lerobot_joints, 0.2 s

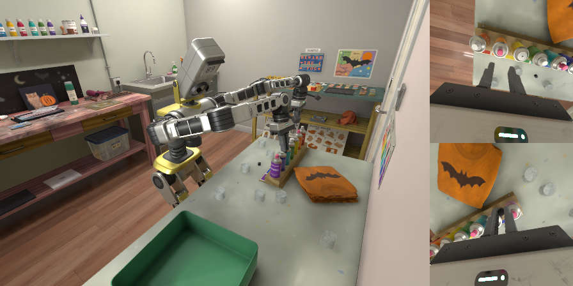R joints 109 -5 -95 67 -85 91 -92, 491 73 176, 25 -8 -97, -29 -96 0, 14. L joints 111 60 -93 88 -80 105 26, 457 358 199, 0 0 -100, -4 -100 0, 31. Torso joints 317. Base. Camera 718 -777 632, -51 73 -45, 83 56 -4
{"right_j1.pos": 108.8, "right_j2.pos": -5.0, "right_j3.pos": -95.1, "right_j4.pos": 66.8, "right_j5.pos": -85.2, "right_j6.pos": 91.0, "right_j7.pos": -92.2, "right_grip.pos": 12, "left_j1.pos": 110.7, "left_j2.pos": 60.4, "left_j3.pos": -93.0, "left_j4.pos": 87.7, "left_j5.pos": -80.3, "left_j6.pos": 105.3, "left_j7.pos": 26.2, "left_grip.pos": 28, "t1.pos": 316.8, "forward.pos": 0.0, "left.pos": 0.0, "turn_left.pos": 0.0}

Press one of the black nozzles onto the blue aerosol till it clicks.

{"right_j1.pos": 109.6, "right_j2.pos": -10.6, "right_j3.pos": -94.0, "right_j4.pos": 63.3, "right_j5.pos": -84.3, "right_j6.pos": 92.1, "right_j7.pos": -90.1, "right_grip.pos": 0, "left_j1.pos": 110.7, "left_j2.pos": 60.4, "left_j3.pos": -93.0, "left_j4.pos": 87.6, "left_j5.pos": -80.3, "left_j6.pos": 105.3, "left_j7.pos": 26.2, "left_grip.pos": 28, "t1.pos": 316.7, "forward.pos": -0.1, "left.pos": 0.0, "turn_left.pos": 0.0}
